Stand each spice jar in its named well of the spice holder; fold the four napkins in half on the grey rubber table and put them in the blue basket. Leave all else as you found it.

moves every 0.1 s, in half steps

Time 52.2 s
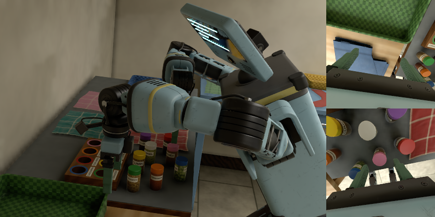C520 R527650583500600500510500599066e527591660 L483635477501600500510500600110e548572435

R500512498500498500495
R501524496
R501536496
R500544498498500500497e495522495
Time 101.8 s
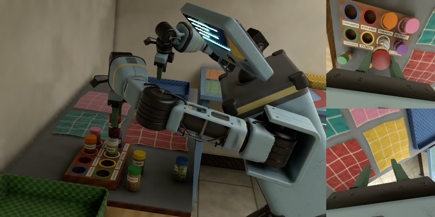C520 R513622686501594535528466590054e577591701 L473638572500600500510500600041e506593503

L421500455
L421506455
L429516458
L451538471
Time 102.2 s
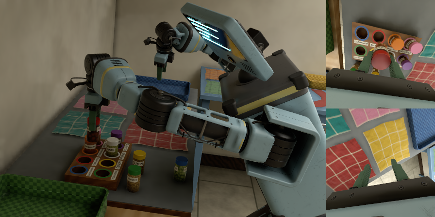C520 R513622686501594535528466590054e577591701 L456640562500600501510499600041e506595504

L476560487
L492562497
L498548500
L500532500
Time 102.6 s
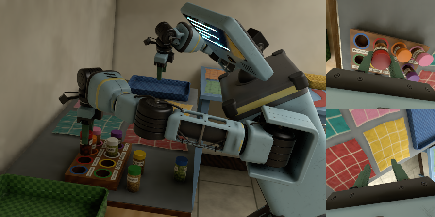C520 R513622686501594535528466590054e577591701 L453652560500600500509500600041e505601504

L502520500
hold
L500502500
hold
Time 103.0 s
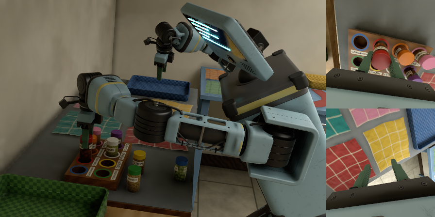C520 R513622686501594535528466590054e577591701 L453655560500600500509500600041e505603503

hold
L500502502
L498506502
L498512500
L500514500
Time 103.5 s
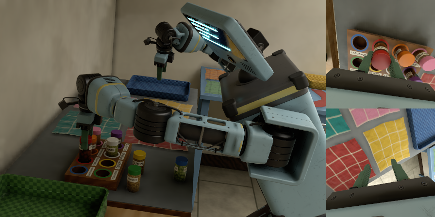C520 R513622686501594535528466590054e577591701 L452656560500600500509500600041e505604504

L500516500
L500516500
L500516500
L500516500
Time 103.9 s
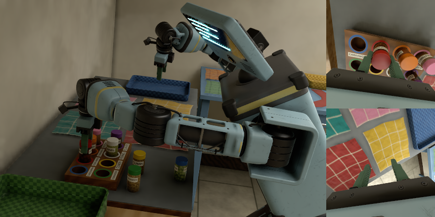C520 R513622686501594535528466590054e577591701 L452660560500600500509500600041e505605504

L500512500
L500506500
L500502500
L500502500
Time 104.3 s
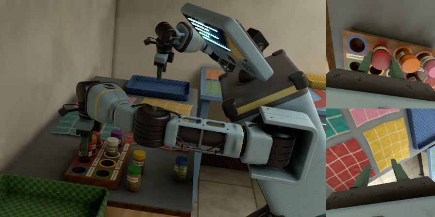C520 R513622686501594535528466590054e577591701 L452662560500600500509500600041e505606503

hold
hold
hold
L500500500500500498513
hold
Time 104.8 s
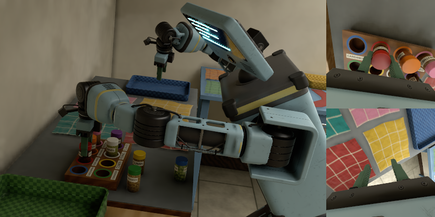C520 R513622686501594535528466590054e577591701 L452662560500600500509500600047e505607504

hold
hold
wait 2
L500490500
L500478500
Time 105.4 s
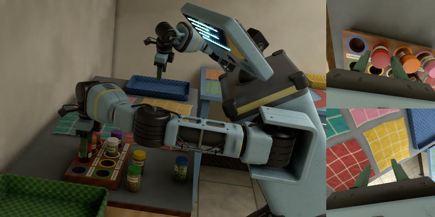C520 R513622686501594535528466590054e577591701 L452662560501600500509500600054e505606504

L500458500
L504442501
L524440499
L549450498498500502500
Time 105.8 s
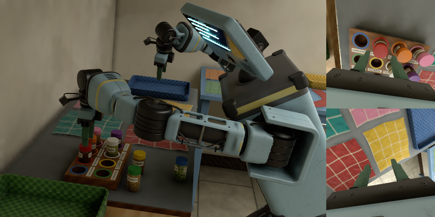C520 R513622686501594535528466590054e577591701 L453652560500600501509499600054e505601503

L571474497e503476448
L583494497500500500503
L589504496
L591508496
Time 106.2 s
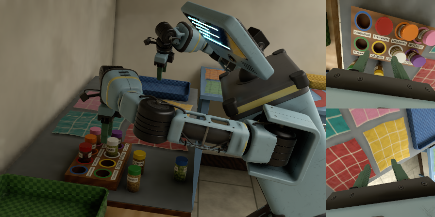C520 R513622686501594535527466590054e578590702 L471647559499600500510500600057e506598491

L593506498
L593506498
L591506498e503496476
L591506498500500498503e503494480
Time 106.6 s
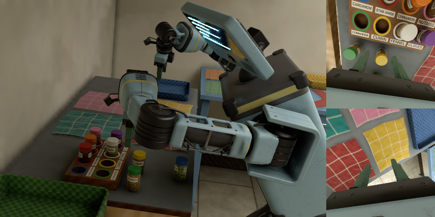C520 R513622686501594535528466590054e577590701 L491648559499600500509500600057e506597484

L591504498e504494484
L589502498e501496490
L589506496500500498500e502496498
L591506498e500496500
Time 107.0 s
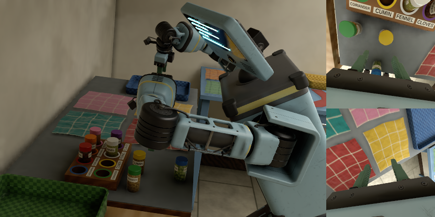C520 R513621686501594535528466590054e577590701 L511649558499600500509500600060e507596482

L591506498e499492506
L589504498
L575504498
L559504498
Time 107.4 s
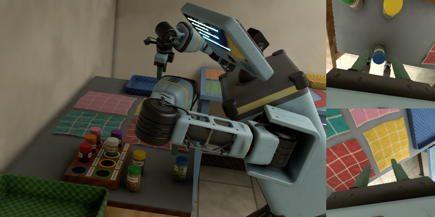C520 R513622686501594535528466590054e577590701 L529650558500600500509500600060e507595485

L538502499
L522500499
L510500499
L504500501
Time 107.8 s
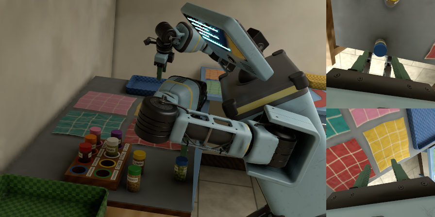C520 R513622686501594535528466590054e577590701 L535650557500600500509500600060e507594487

hold
hold
L500512500
L500524498502500500497
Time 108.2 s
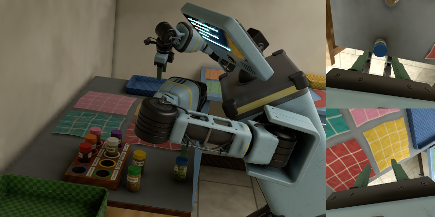C520 R513622686501594535528466590054e577590701 L535651557500600499509500600060e506595487

L501538496
L501548496
L500550500
L500542500e498516502
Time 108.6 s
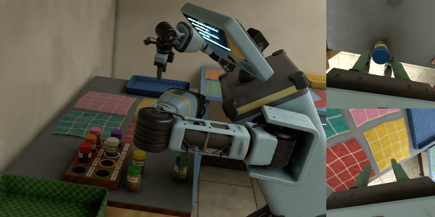C520 R513622686501594535528466590054e577591701 L535662557500600500509500600057e506601486

L500528500e499510504
L500516500
L500508500
hold
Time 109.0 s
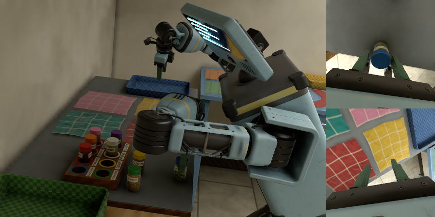C520 R513622686501594535528466590054e577591701 L535665557500600500509500600057e505603487

hold
L500500500500500500495
hold
L500500500500500500495
L500500500500500500495
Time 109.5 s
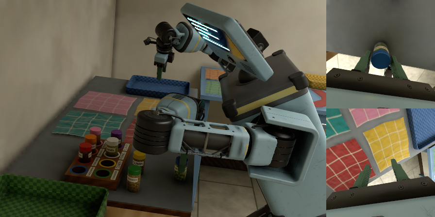C520 R513622686501594535528466590054e577591701 L535665557500600500509500600052e505603487

hold
L500500500500500500495
hold
L500500500500500500495
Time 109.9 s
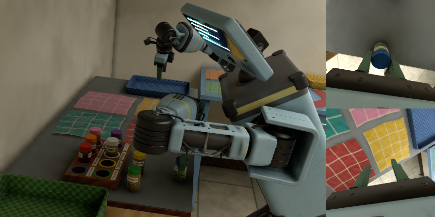C520 R513622686501594535528466590054e577591701 L535665557500600500509500600042e505603487

hold
L500500500500500500495
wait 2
L500492500
L500482500
L500464500
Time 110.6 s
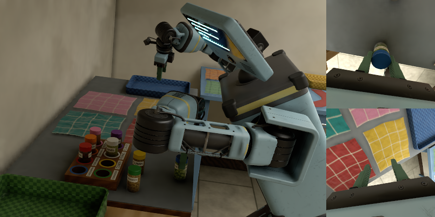C520 R513622686501594535528466590054e577591701 L535662557500600500509500600041e505602486

L500448500
L500428502
L498414500
L488412498e511450489
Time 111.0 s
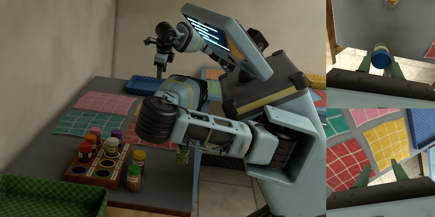C520 R513622686501594535528466590054e577591701 L535648557500600500510500600041e507594486

L472422496e513456481
L445452491e510482473
L421482486e504508466
L409498484498500500500e502518472
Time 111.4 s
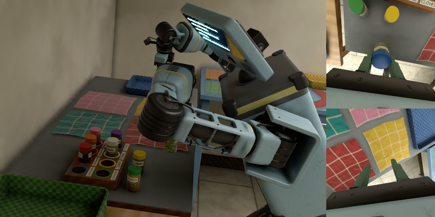C520 R513621686501594535528466590054e577591701 L522637555500600500510499600041e509590480

L407500486e503510480
L407502486
L407498484
L407500484
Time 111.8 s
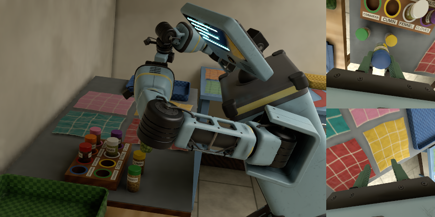C520 R513622686501594535528466590054e577591701 L504638552501600500510500600041e509593476

L409500486
L409500486
L409498486
L409498486
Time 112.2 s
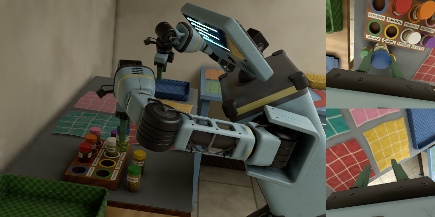C520 R513622686501594535528466590054e577591701 L482638548501600500510500600041e508595477

L407500486e495494524
L407500486e494496527
L409498486e491500537
L411506486e493502539
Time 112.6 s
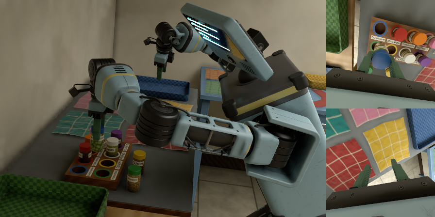C520 R513622686501594535527466590054e577591701 L462638545501600500510500600041e507595483

L417514487e490510545
L441536492e492520533
L470560498
L490562501
